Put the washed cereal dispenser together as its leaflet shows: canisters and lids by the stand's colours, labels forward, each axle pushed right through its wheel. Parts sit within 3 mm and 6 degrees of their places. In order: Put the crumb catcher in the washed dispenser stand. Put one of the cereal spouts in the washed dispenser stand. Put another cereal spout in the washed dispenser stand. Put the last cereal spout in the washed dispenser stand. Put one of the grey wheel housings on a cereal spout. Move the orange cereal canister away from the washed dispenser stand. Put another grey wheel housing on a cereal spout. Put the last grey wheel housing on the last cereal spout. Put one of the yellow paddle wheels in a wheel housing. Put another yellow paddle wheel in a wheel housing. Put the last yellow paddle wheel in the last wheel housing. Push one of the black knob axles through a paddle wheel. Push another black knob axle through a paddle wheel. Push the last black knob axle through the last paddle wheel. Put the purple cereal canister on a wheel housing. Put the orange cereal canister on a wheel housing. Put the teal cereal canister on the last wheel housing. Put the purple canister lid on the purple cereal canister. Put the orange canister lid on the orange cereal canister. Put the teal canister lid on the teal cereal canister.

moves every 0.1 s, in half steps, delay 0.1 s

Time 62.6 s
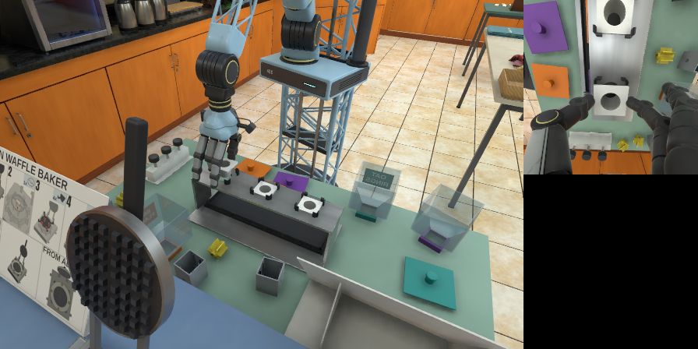C538 R475632438500600500453499412053t500461676i530594676m500536678r470596676e511476505

hold
R500502500
R499504502
R499508502498500499500
R498510501
R498510501
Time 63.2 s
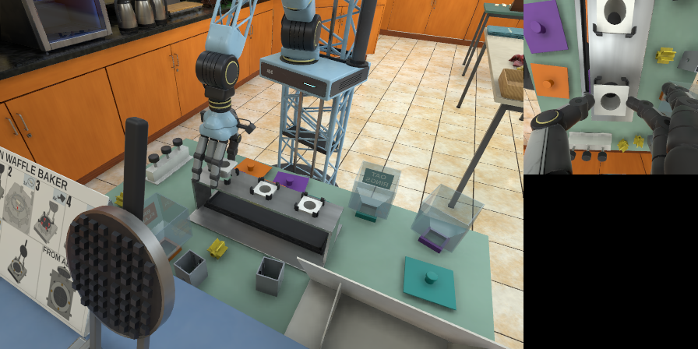C538 R475633438500600499453499412053t500461676i530594676m500536678r470596676e510476505

R500510500
R500512500
R500512500
R500510500
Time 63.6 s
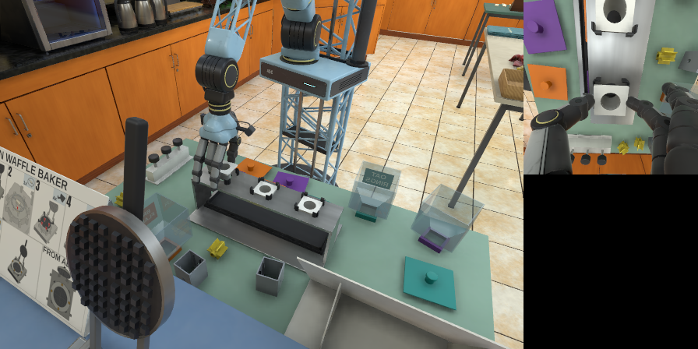C538 R474636438500600499453499412053t500461676i530594676m500536678r470596676e509477504

R500508500
R500510500
R500510500
R500510500
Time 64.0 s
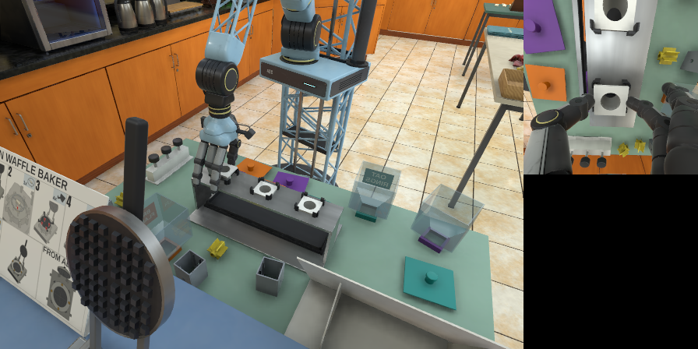C538 R474638438500600499453499412053t500461676i530594676m500536678r470596676e508479503

R500510500
R500512500
R501512502
R501508502
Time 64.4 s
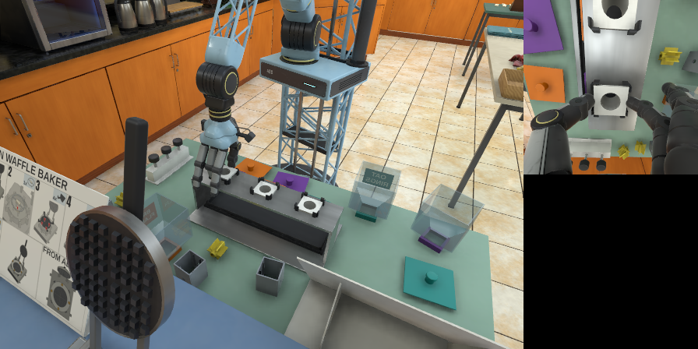C538 R474640438500600499453499412053t500461676i530594676m500536678r470596676e508480501

R500500500
hold
hold
hold
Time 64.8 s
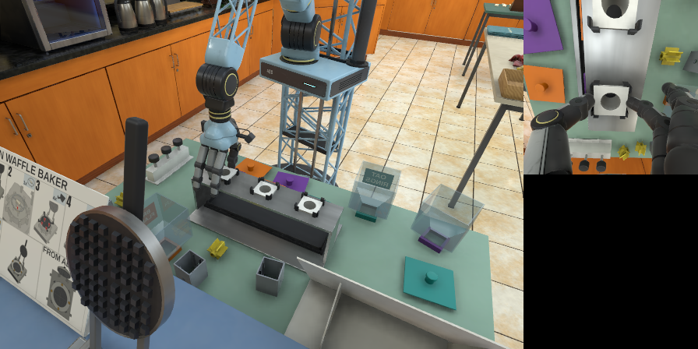C538 R474640438500600499453499412053t500461676i530594676m500536678r470596676e508480501

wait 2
R501498502t500509498m500486497
Rt500503499m500495499
Rt500499500m500501500
R500498500
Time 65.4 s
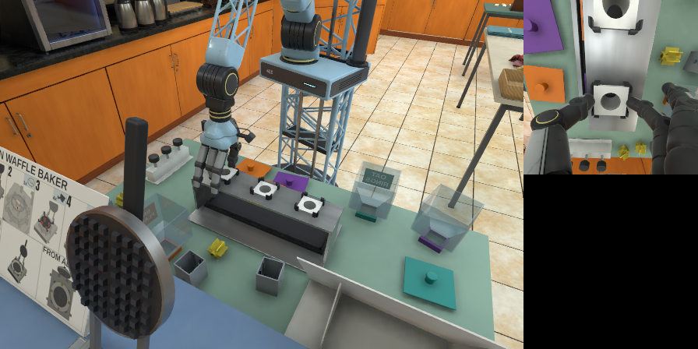C538 R475640438500600499453499412053t500460676i530594676m500537678r470596676e508480502

R500490500t500499500
R500480500t500499500m500501500
R498472501t500497500m500503500
R498472501t500493500i500510495m500507500r500510495
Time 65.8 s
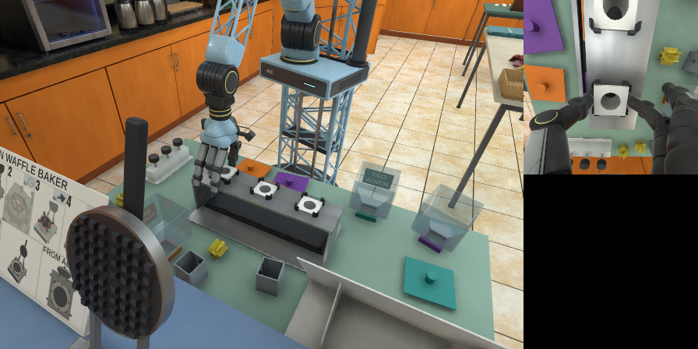C538 R475638438500600498453499412057t500459676i530594676m500539678r470596676e509478503

R499480498t500494500i500517491m500506500r500517490
R500492500t500496500i500517491m500504500r500517490
Rt500499500i500516490m500501500r500515490
Ri500514490r500513490
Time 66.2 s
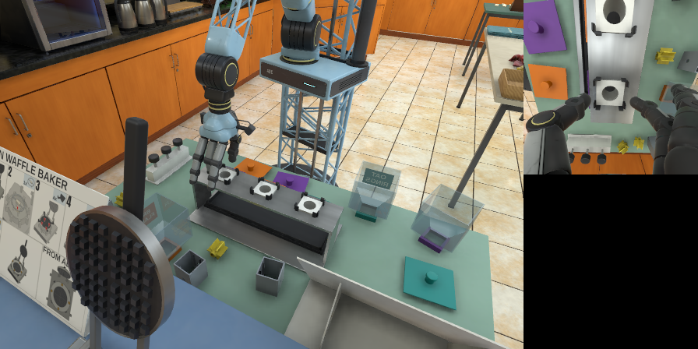C538 R474634438500600498453499412068t500453676i530609669m500545678r470610668e509477505

R496498501500502500500t500498500i500511491m500502500
R473484499500514500500t500497500i500507494m500503500r500505495
R441472497498528501500r500505496
R403476495496542501500i500504496
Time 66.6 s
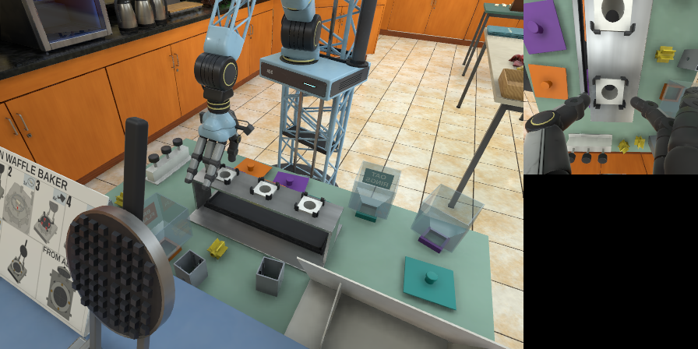C538 R471632438500600498447499415071t500452676i530621660m500546678r470620661e508476506

R375490490496550501500
R361506486498554499500r500504496
R358514482496552499500i500505496
R362522481494552500500
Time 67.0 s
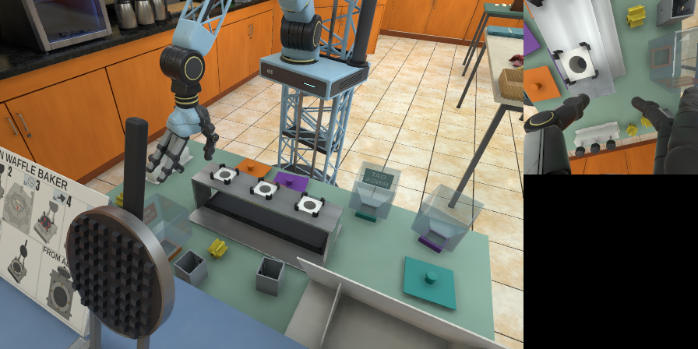C538 R446631435500600497421498439073t500451676i530621660m500547678r470622659e498484502

R362526479494552502500i500503497r500504496
R364530479494552500500
R363532477494552500500
R362534479494552500500
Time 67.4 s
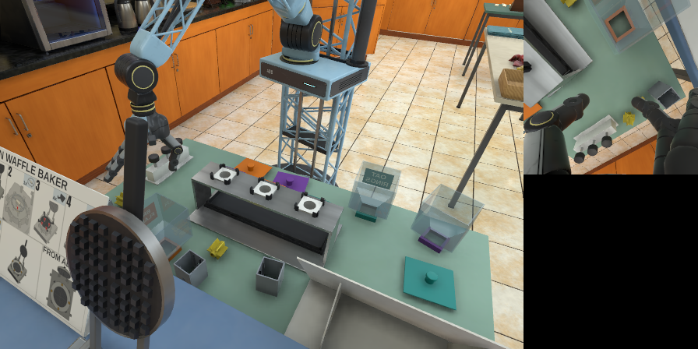C538 R418636431499600494404497472073t500451676i530625657m500547678r470621660e485498495

R363536477494552500500
R366538478494554500500
R369538482494554500500
R391538486492548500500
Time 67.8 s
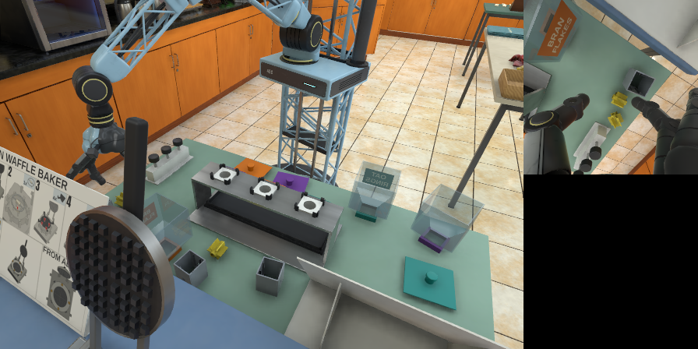C538 R390644427498600492400499510074t500451676i530625656m500547678r470621660e470519490

R421536490492538500500
R457528495494524502500
R485522498
R499514498
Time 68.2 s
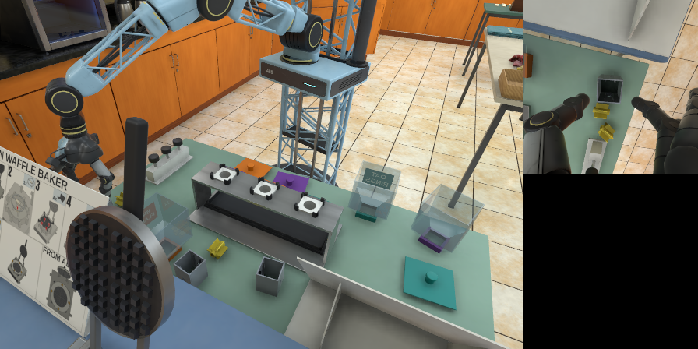C538 R375650425497599489406501533074t500451676i530625656m500547678r470621660e464530490

R502508499
R500504500
hold
R500502500
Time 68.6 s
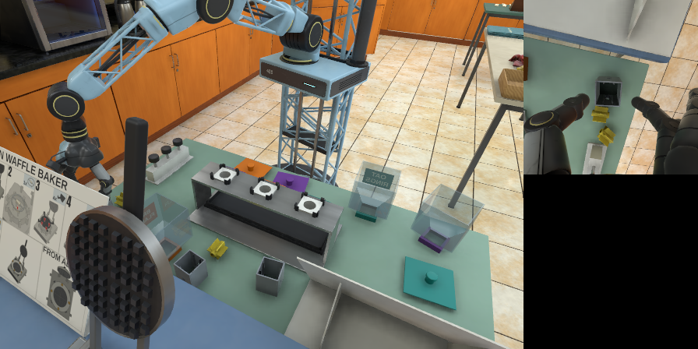C538 R375652425496599489406500533074t500451676i530625656m500547678r470621660e464530490

hold
hold
hold
R506514498
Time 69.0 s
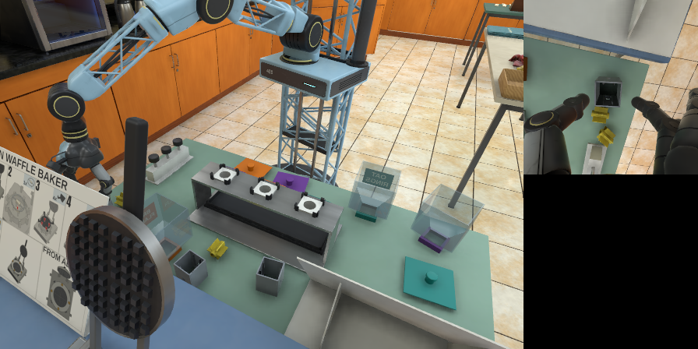C538 R375652425496599488405500533074t500451676i530625656m500547678r470621660e464531489

R512532497
R509542495
R503540497t500502500m500498500r500503497
R500536500i500499501m500497500
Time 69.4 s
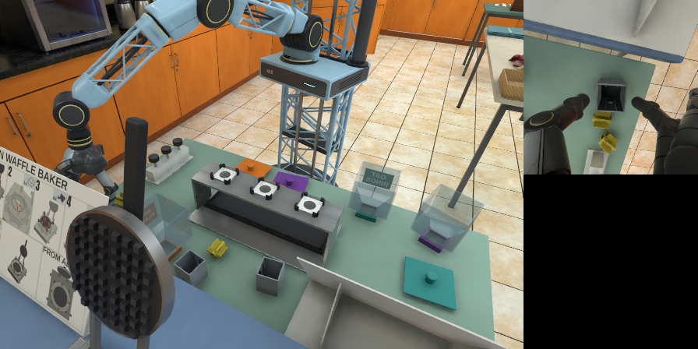C538 R377659424496599489405500533074t500451676i530625656m500547678r470621660e464533488

R502534501t500506499i500496504m500491499r500501499
R500520500t500501500i500500501m500499500r500504496
R500506500t500501500r500503497
hold
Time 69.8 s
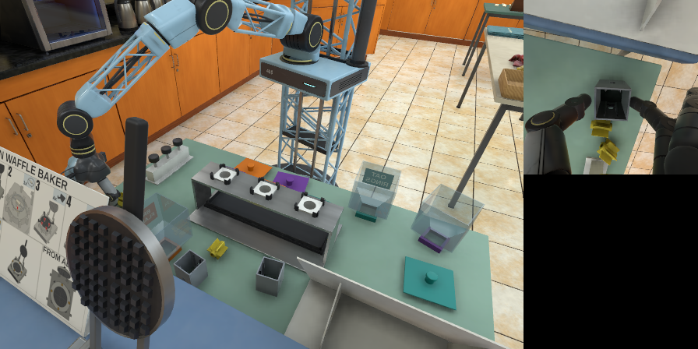C538 R377664424496599489405500533066t500454675i530624658m500542678r470620661e463537488

Ri500501499m500501500r500503497
Rt500502500m500498500r500505495
Rt500505500m500494500r500506495
Rt500508500m500491500
Rt500510500m500490500
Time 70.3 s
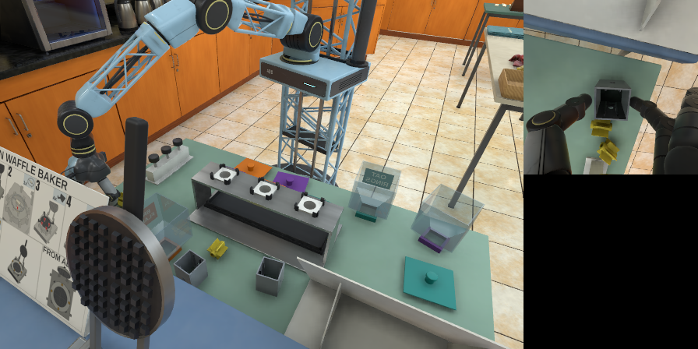C538 R377664424496599489405500533062t500456676i530623658m500541678r470621661e463537488

Rt500504500i500501499m500494499r500502498
Rt500508499i500498502m500487497r500497502
Rt500513497i500494505m500479494r500493506
Rt500514497i500491507m500478494r500492506
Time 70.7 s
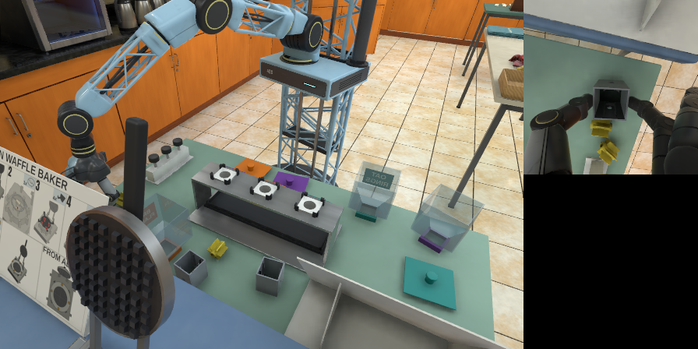C538 R377664424496599489405500533054t500460676i530621660m500537678r470619662e463537488

R500496500t500516496i500491507m500477494r500493505
R506474500i500494504r500495504
R519448501i500497502r500498501
R550422501500502500500
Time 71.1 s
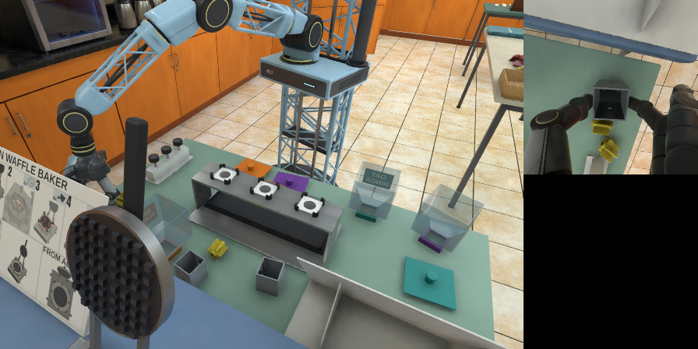C538 R378661424496599488405500533052t500461676i530608670m500536678r470608670e463536488

R582412503e571398495
R605410505502504499500r500495503e589388499
R617416510502504499500e592390504
R622426515502504499500i500502499r500494503e592394512
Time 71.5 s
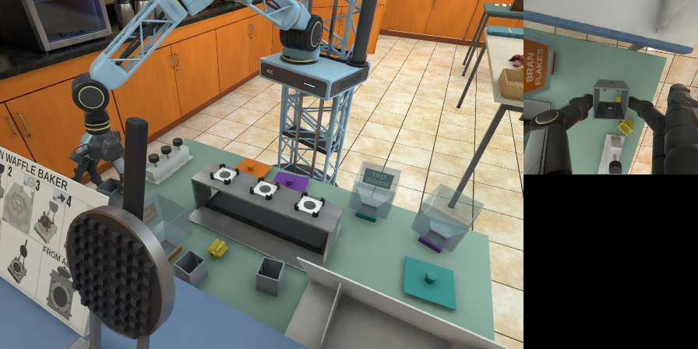C538 R398642425495599488406499535052t500461676i530606672m500536678r470605672e481510489

R625430516502504499500
R629436517502506499500r500497501
R632442520502506499500r500495502
R633448524503506497500
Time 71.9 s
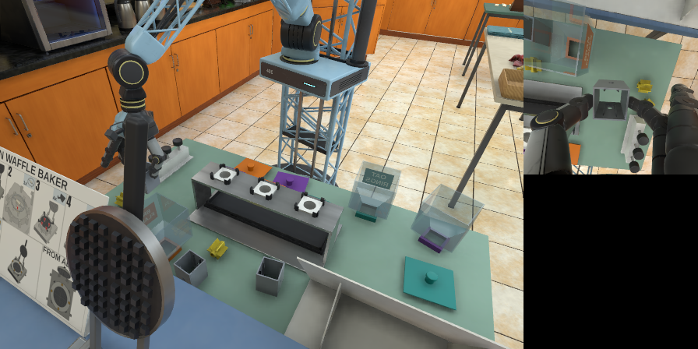C538 R420630428494599488408499538052t500461676i530607671m500536678r470601674e495494492

R633452524503506497500r500495502
R633458526501506498500
R636462528501506498500
R636468528501506498500
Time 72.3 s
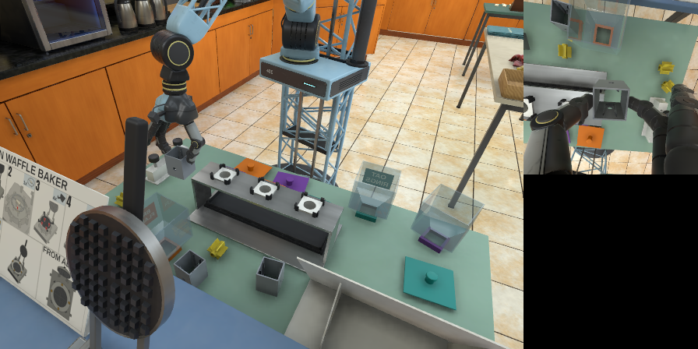C538 R451620434494599488410500543052t500461676i530608671m500536678r470595676e518476503

R631478525501506498500
R605496519502506499500
R572512514
R537518507501502498500
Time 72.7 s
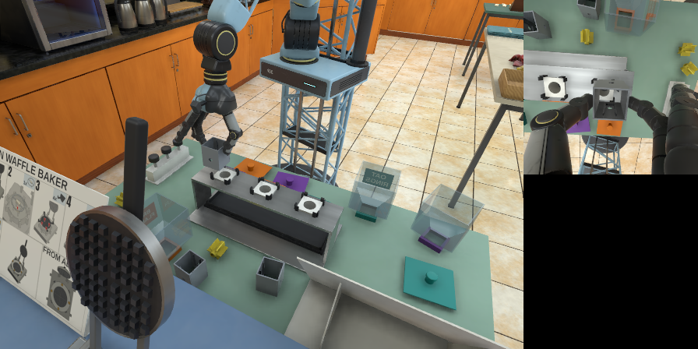C538 R471618438493599488411499546052t500461676i530608671m500536678r470595676e529469509

R513516503501502498500
R501512502
R500512500
R500508500
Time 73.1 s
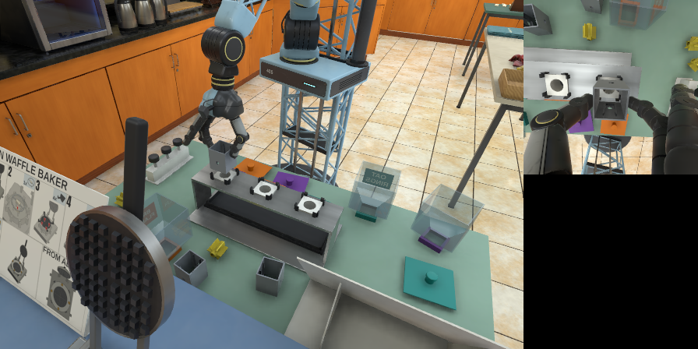C538 R474621439494599489412500547052t500461676i530608671m500536678r470595676e531470508

R500504500
R500504500
hold
R500502500
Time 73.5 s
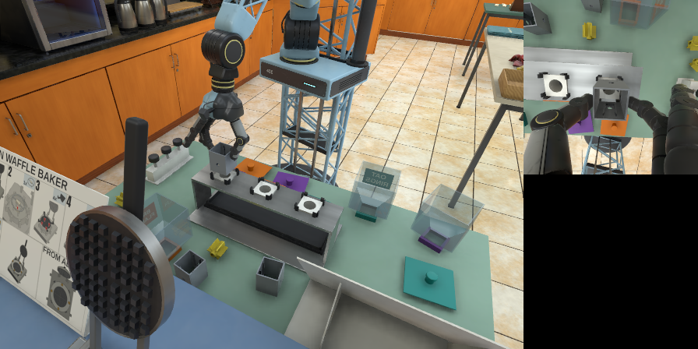C538 R474622439494599489412500547052t500461676i530608671m500536678r470595676e531470507

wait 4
R500500500
R501502498
R503504497
R503504497
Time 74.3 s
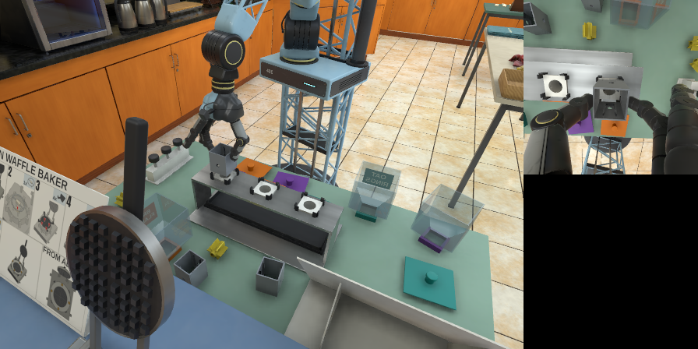C538 R474623438494599489412500547052t500461676i530608671m500536678r470595676e531471506

R503506497500498500500
R502508499
R500510500
R498510501
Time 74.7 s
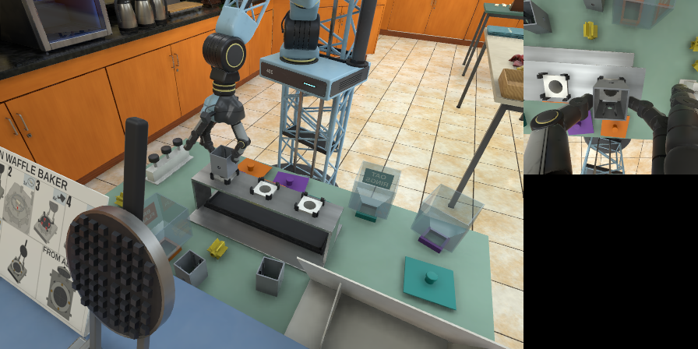C538 R475624438495599489411500546052t500461676i530608671m500536678r470595676e530471506

R498510501
R500510500
R500510500
R500510500
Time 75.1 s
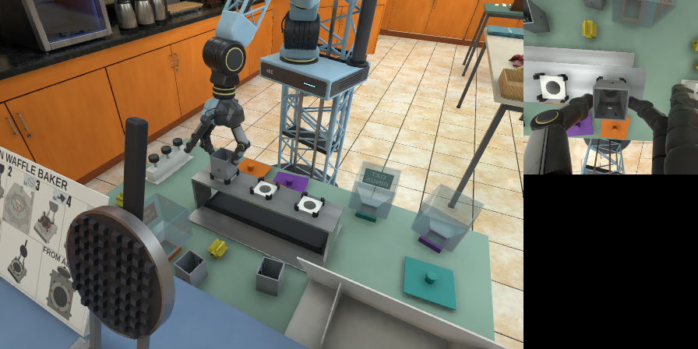C538 R475627438494599489411500546052t500461676i530608671m500536678r470595676e530473504

R501510502
R501510502
R501508502
R500500500
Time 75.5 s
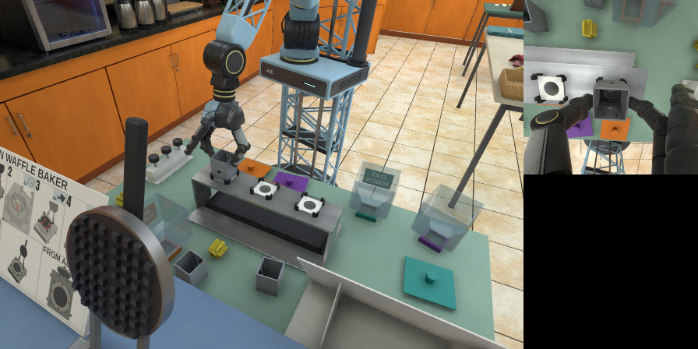C538 R475628438494599489411500546052t500461675i530608671m500536678r470595676e529473503

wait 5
Rt500514497m500478495
R501502502t500507499m500489498
Rt500499500m500499500
Rm500501500
hold
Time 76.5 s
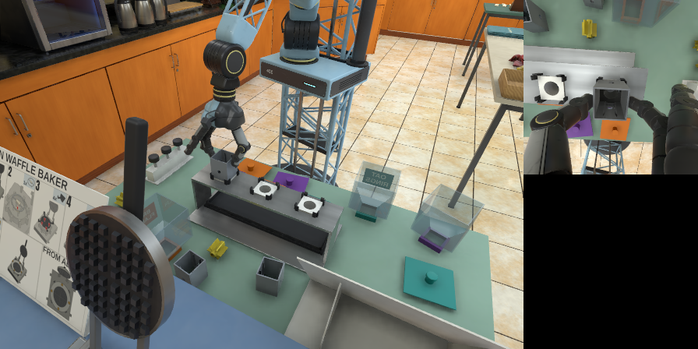C538 R475628438494599489411500546055t500460675i530608671m500538678r470595676e529473504

R500490500t500499500
R500476500m500501500
R500464500t500495500i500502499m500505500r500504498
R500464500t500493500i500509494m500507500r500515492
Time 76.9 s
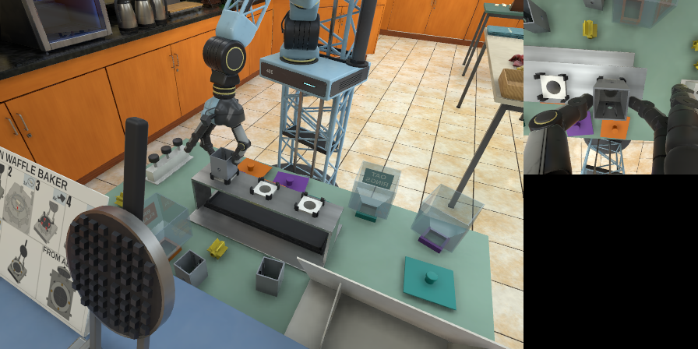C538 R475624438495599489411500546059t500458676i530608670m500540678r470596676e530471506

R498476501t500494500i500507495r500520488
Rt500497500i500513490m500502500r500519488
Rr500515489
Ri500509492
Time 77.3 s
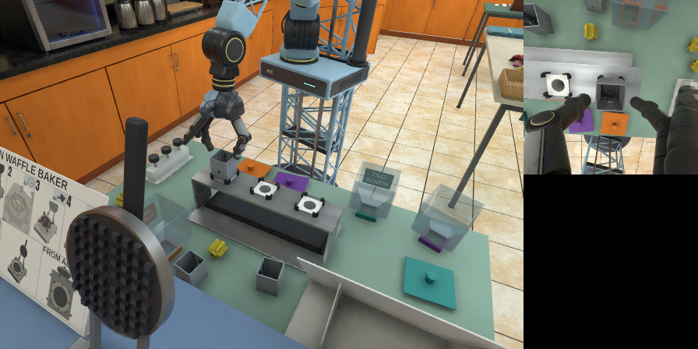C538 R475621438495599489411500546068t500453675i530619662m500545678r470618662e531470508

Ri500503497r500506495
Rt500493503i500497502m500507502r500499502
Rt500478505i500493506m500518504r500487510
Rt500463503i500485510m500536502r500475517
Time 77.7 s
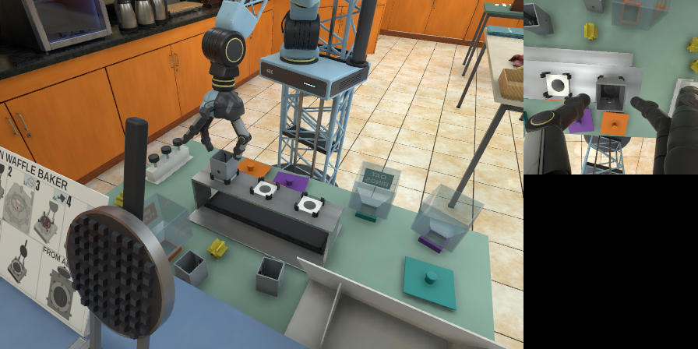C538 R475621438495599489411500546083t500446678i530614666m500552680r470619662e531470508

Rt500462498i500479511m500536498r500472516
Rt500476497i500483509m500523497r500480510
Rt500488497i500487506m500513497
Rt500492497
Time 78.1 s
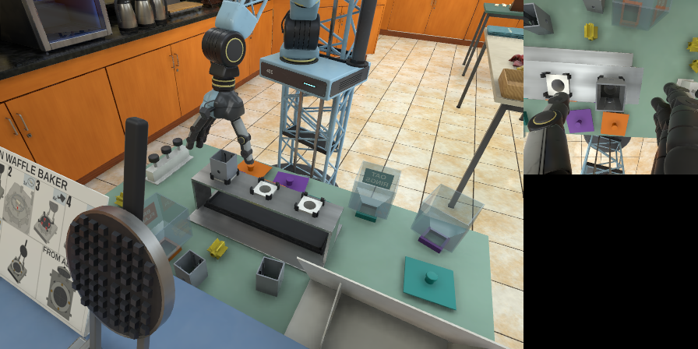C538 R475621438495599489411500546152t500411678i530595677m500586679r470592677e531470508

Rt500495498m500504499
R499498498500498500500t500499499i500497501m500499500r500497501
R495492495502482499500t500504500i500494500m500494500r500494501
R489484490502464501500t500508500i500491500m500491500r500491501
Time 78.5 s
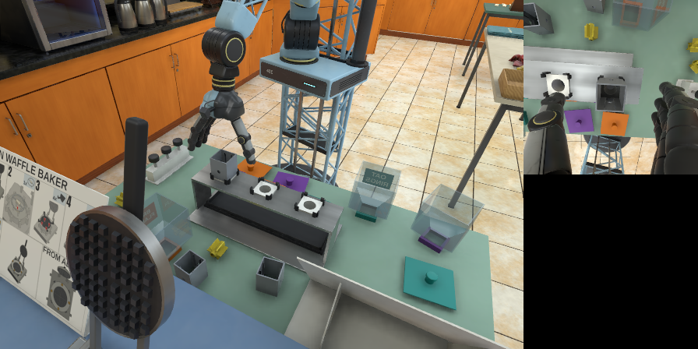C538 R475621438495599489410500545153t500408676i530590679m500589678r470590678e531470508

R479480483505448505500t500507499i500491499m500496499r500496499
R473482476505438505500t500503499i500497499m500497499r500497499
R467486470505432505500t500502499i500498499m500498499r500497499
R464488466505430505500t500501500m500499500r500499500
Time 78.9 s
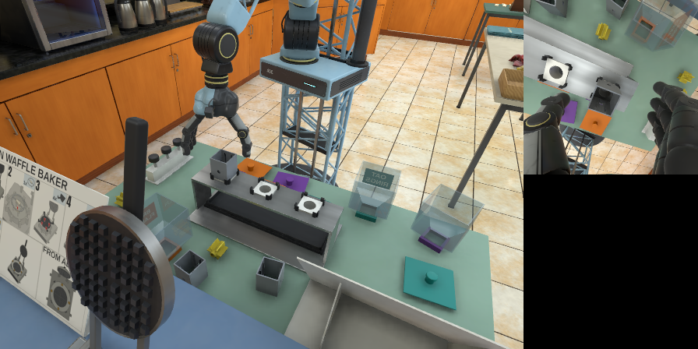C538 R470617434496599491400496507142t500416676i530581678m500581678r470582678e526470508

R465488464505430505500t500503502i500496501m500498501r500498501
R465490462505432505500t500501500i500500501m500499500r500499500
R462494460505432503500t500501500i500499500m500498500r500498500
R462494459505432503500t500505501i500498501m500497501r500497501
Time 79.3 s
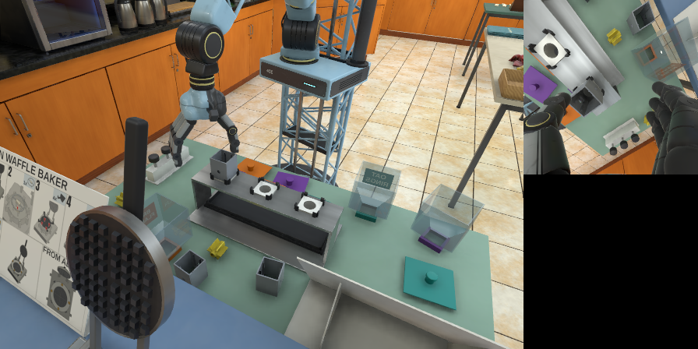C538 R462615425496600493412494453138t500418676i530579679m500579678r470580678e515474506

R462496459505430503500t500509502i500495501m500495501r500495501
R463498456503430503500t500500499i500501500m500501500r500501500
R464500458502432501500r500502499
R463502456502432501500
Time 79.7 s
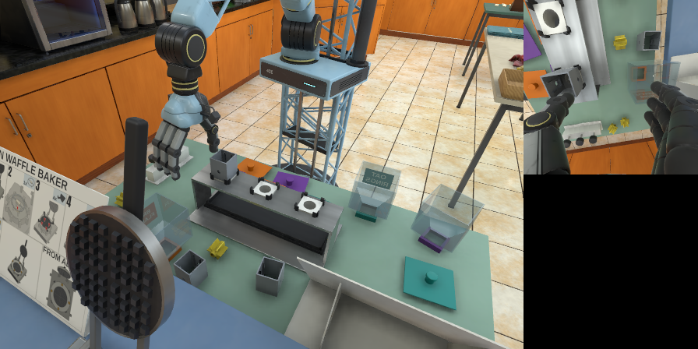C538 R455614418497600495441494419132t500422677i530577679m500577679r470578679e508479503

R463504456505432503500i500502499
R463506456503432503500t500499500
R466510457502432501500
R466512457502430501500
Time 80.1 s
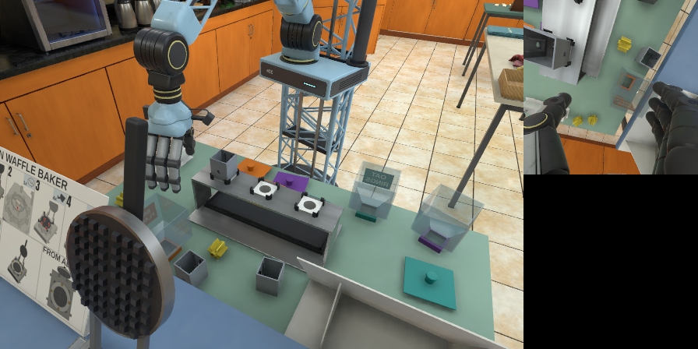C538 R447615408498600497493497400137t500418676i530579678m500579678r470580678e495488498

R466516457502430501500
R468518457502432499500
R468522459502432499500e460554476
R469526463502430499500
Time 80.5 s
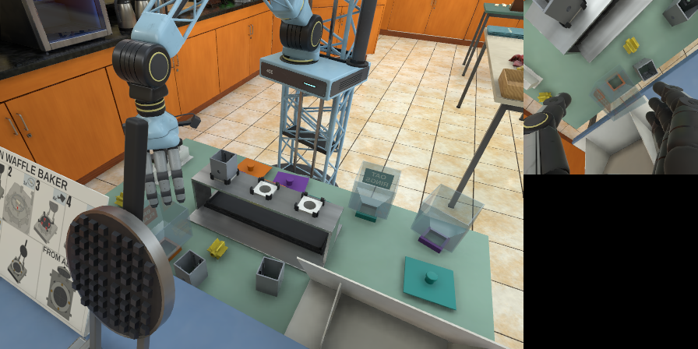C538 R440619399499600499542499409138t500418676i530580678m500579678r470580678e486499494

R474530464502430499500
R473534470502434499500
R482534478500444500500
R490530486500456500500
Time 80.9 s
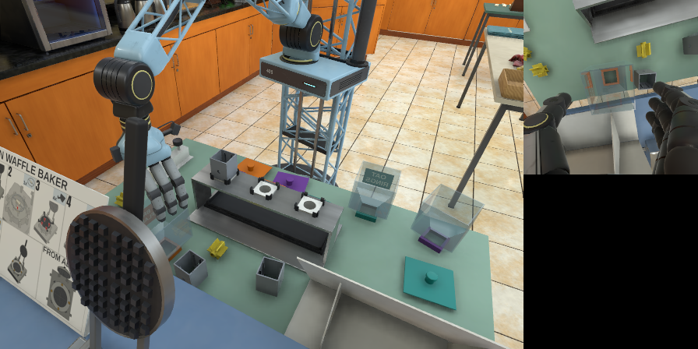C538 R435626393500600500578500438138t500418676i530580678m500579678r470580678e478511490

R497522495500476500500
R498520499
R502518499
R502512499
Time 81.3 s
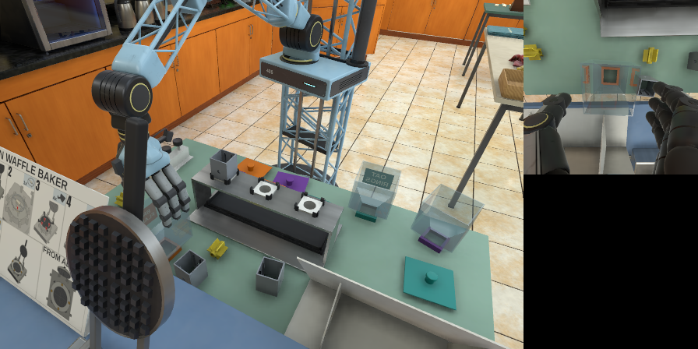C538 R435630392500600500585500447138t500418676i530580678m500579678r470580678e477514488

R500504500
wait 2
R500500500
R500502500
R496516501
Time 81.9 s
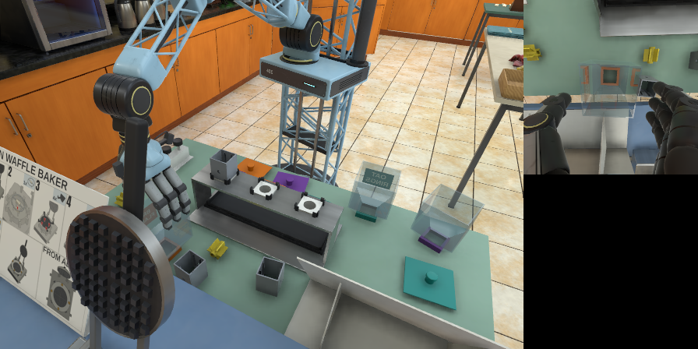C538 R435631392500600500584500446138t500418676i530580678m500579678r470580678e477514488

R494532502498500501500
R494544502
R497546503t500502500i500498500m500499500r500498500
R499542502t500503500
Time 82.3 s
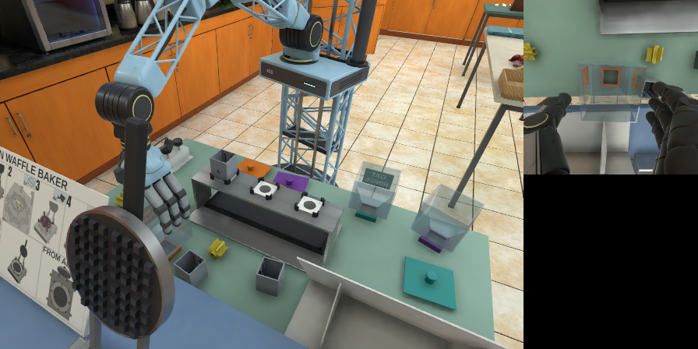C538 R434638392500600500584500446138t500418676i530580678m500579678r470580678e475518487

R500534500t500508502i500496501m500497501r500496501
R500520500t500501500i500498500m500498500r500498500
Rt500503501i500497501r500497501
Rt500498499i500500499m500501499r500500499
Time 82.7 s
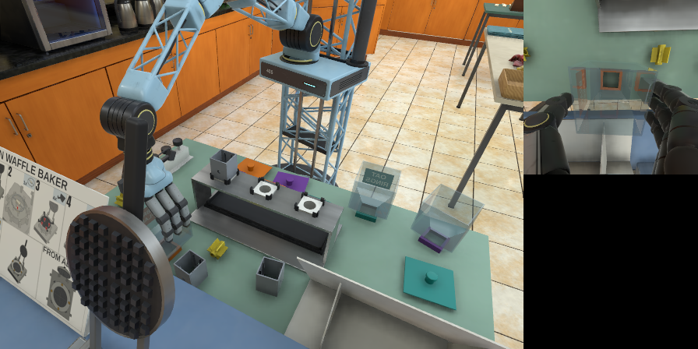C538 R434643392500600500584500446131t500423677i530576678m500577679r470577678e474520486

Rt500501500i500499500m500501500r500499500
Rt500499499m500499500
Rt500503499i500496500m500495500r500496500
Rt500506499i500493500m500492500r500493500
Rt500509500i500490500m500490500r500490500
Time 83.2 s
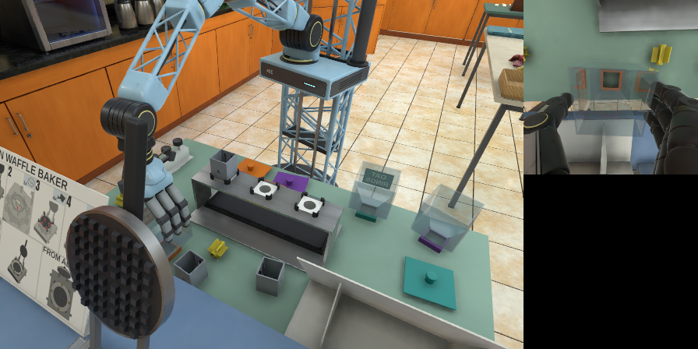C538 R434644392500600499584500446127t500424676i530573678m500574678r470573678e474520486

Rt500510500i500489500m500489500r500489500
Rt500505500i500499500m500495500r500499500
Rt500501501i500499500m500499500r500499500
Rt500510502i500495501m500497501r500495501
Rt500518502i500490501m500492501r500490501
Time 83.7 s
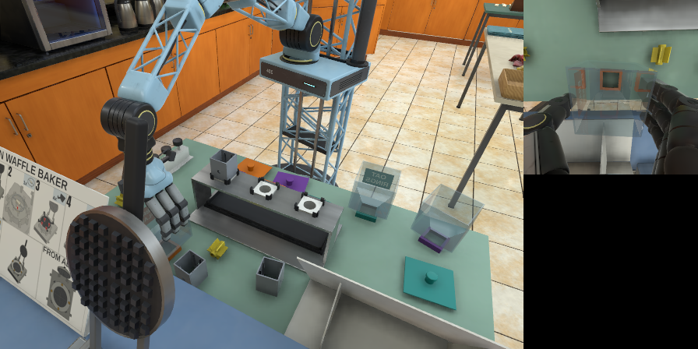C538 R434644392500600499584500446118t500427676i530568678m500568678r470568678e474520486

Rt500520502i500489501m500490501r500489501
Rt500522501i500486501m500487501r500486501
hold
R500498500
R499486502
R492474508
R471468524
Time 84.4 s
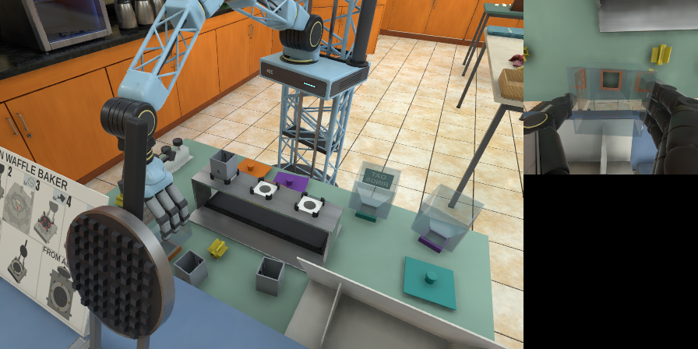C538 R433643392500600500584500446115t500429676i530567678m500567678r470567678e475520486

R451472542
R432486556
R426500557
R424510548502500499500
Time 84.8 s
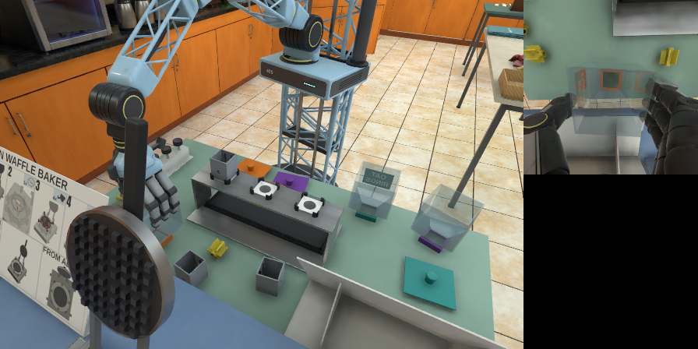C538 R425638399500600499584500446115t500429676i530567678m500567678r470567678e471516492

R430512533
R453514517
R477518506
R496512499
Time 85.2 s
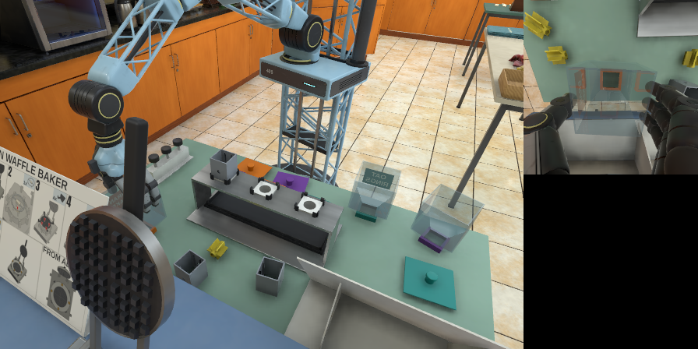C538 R411641407500600500585500447115t500429676i530567678m500567678r470567678e463520496

hold
hold
hold
hold
